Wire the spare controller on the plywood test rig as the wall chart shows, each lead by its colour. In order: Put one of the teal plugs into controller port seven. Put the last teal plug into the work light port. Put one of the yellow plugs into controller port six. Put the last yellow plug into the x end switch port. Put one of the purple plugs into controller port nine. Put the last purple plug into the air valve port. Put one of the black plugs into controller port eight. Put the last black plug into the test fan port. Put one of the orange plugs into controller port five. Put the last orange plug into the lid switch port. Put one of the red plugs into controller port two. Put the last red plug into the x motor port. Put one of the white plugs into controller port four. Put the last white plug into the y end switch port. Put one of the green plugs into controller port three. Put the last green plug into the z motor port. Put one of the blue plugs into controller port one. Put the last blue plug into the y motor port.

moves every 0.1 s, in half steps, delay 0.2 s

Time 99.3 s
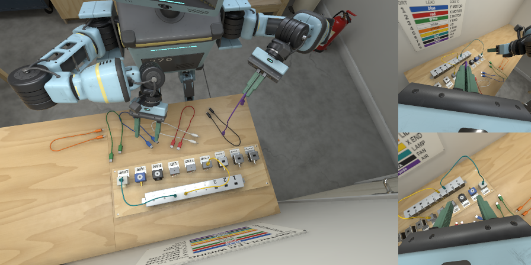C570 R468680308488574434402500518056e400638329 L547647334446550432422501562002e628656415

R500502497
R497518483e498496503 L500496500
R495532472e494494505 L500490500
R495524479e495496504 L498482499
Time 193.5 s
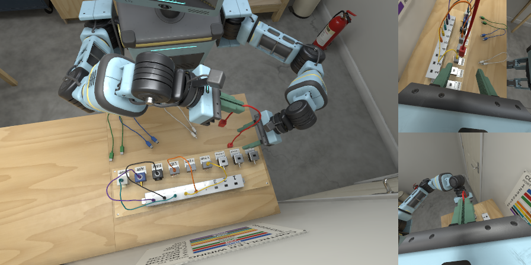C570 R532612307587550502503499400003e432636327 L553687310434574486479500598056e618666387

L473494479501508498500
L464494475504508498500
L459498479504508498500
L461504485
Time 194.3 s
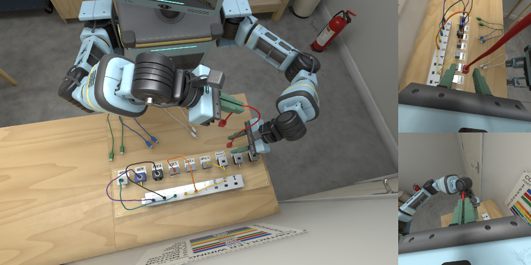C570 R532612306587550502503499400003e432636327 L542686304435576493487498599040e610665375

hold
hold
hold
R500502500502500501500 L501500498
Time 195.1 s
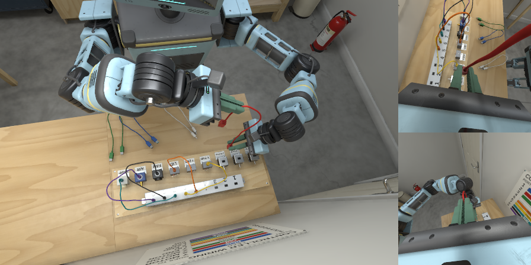C570 R532613306586551501501500400003e431636326 L542686303435576493487498599013e609665374

R512594469501538508500e473516493 L515536413497494500500
R511592471501540506500e479512495 L512552420497494500500
R509588472498538503500 L510568434497494500500
R509592472499538502500 L508580447499494502500
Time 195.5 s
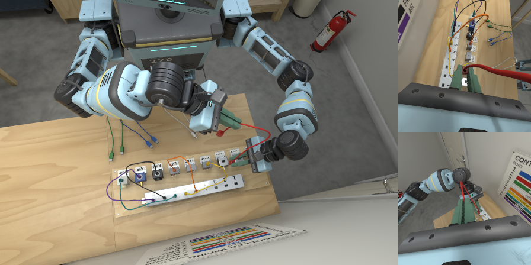C570 R534629301581556483479501402003e427640325 L544691287435575491485498599013e601665365

R508590471498540499500 L509588460
R509586472496538495500 L505590472497496500500
R509578477495534494500 L503584482
R508566481496530492500e513524495 L502574490498496499500e490528498
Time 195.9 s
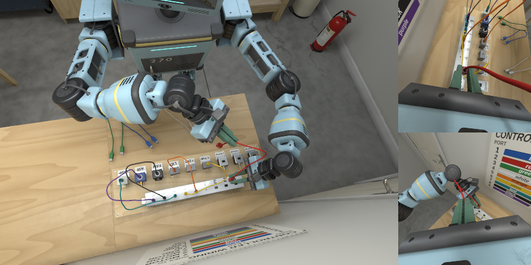C570 R537649295572556459451499413003e425644323 L546707276434574488482499598013e591672359

R505548486497522493500 L501552496500498500500
R503528492498512496500 L500530500
R501512496 L500514500
R501504498500502500500
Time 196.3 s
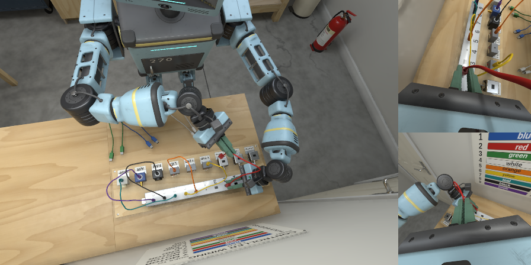C570 R538663290564551443433500425003e428650322 L546723273434574486480500598013e588679358

hold
hold
hold
hold
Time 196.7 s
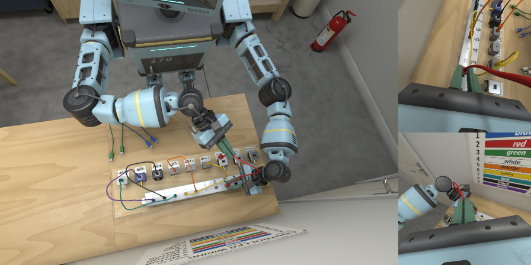C570 R539665290563551441432500427003e428651322 L546725273434574486480500598013e588680358

hold
L500502503501502498500
L503506507504504498500
L501512506
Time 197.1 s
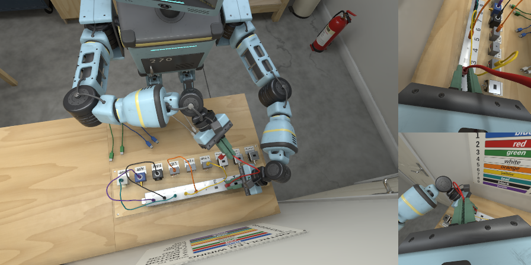C570 R539665290563551441432500427003e428651322 L546725273434574486480500598013e588680358

L499514502
L500512500
L501508498
L500508500
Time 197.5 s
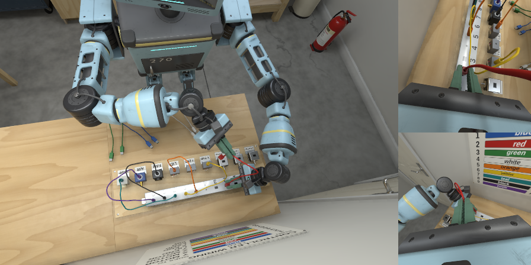C570 R539665290563551441432500427003e428651322 L546727274435575489481498598013e587681357

L500508500
hold
hold
hold
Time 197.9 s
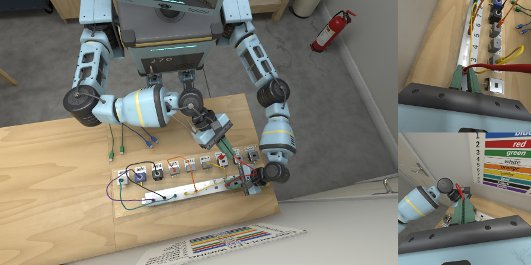C570 R539665290563551441432500427003e428651322 L547728274435575489481499598013e587681357

L498510499
L498514499500500497500
L498520499
L498522499
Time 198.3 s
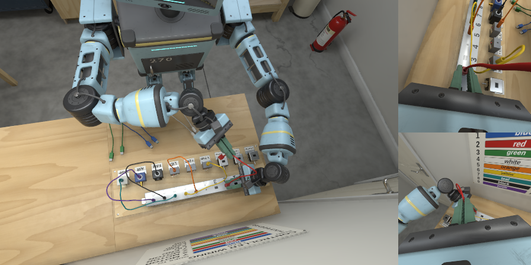C570 R539665290563551441432500427003e428651322 L547729274435575489481498598013e586681357

L498526499501500498500
L498530499502500497500
L500526500
hold
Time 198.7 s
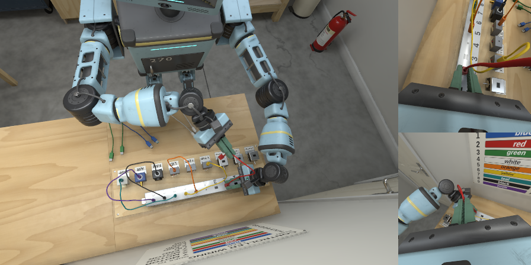C570 R539665290563551441432500427003e428651322 L547731274435575489481499598013e586682357

L500514500501500498500
L500506500500500500500
L498504499
hold
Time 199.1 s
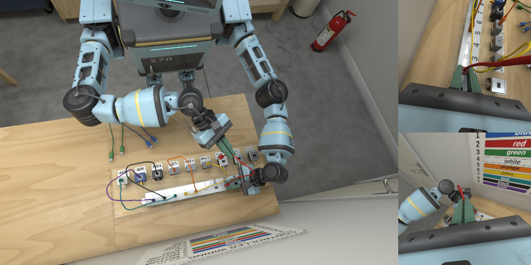C570 R539665290563551441432500427003e428651322 L547731274435575489482499598013e586682357

hold
hold
L500504500500500500517
hold
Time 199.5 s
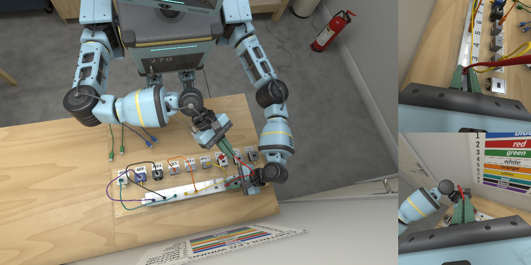C570 R539665290563551441432500427003e428651322 L547731274435575489482499598013e586683357

hold
hold
L501498498
L512486501
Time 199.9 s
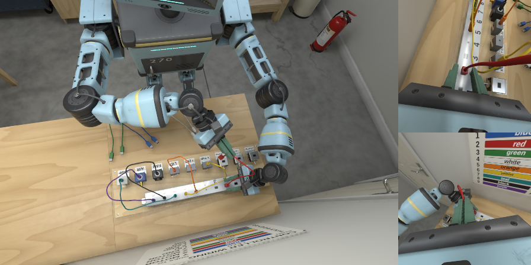C570 R539665290563551441432500427003e428651322 L546731274435575489482499598030e586683357

L527470504
L548446509
L562426512
L572416512500496500500e537452516
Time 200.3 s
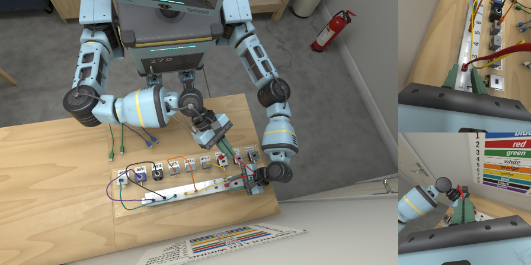C570 R539665290563551441432500427003e428651322 L551727275435575489482499598030e588681358

L567420515501492498518
L536432525501486498500
L502444536500484500500
L482454543500482500508
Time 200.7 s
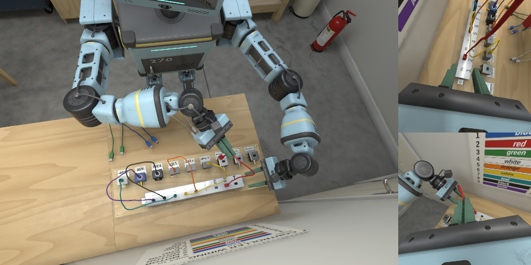C570 R539665290563551441432500427003e428651322 L565709278436576486477499597044e596672361

L464456551498480499500
L447460558500478500500e550482557
L439464560499478502500
L441470556498478503500
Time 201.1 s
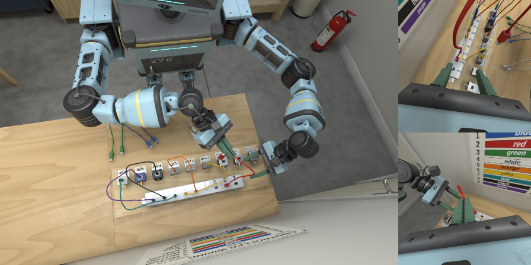C570 R539665290563551441432500427003e428651322 L559699287440576476463500593056e609670373

L453480543499482504500
L469486527500488503500
L484494513500494500500
L495498504500498500500
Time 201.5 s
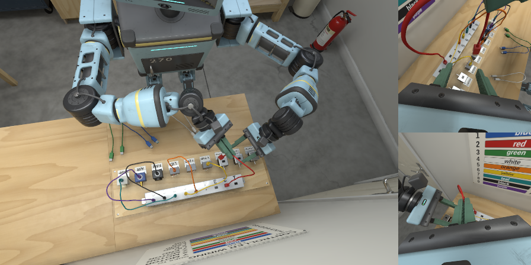C570 R539665290563551441432500427003e428651322 L548693298443574466449500586056e616667383

hold
hold
hold
L491498499502494504492
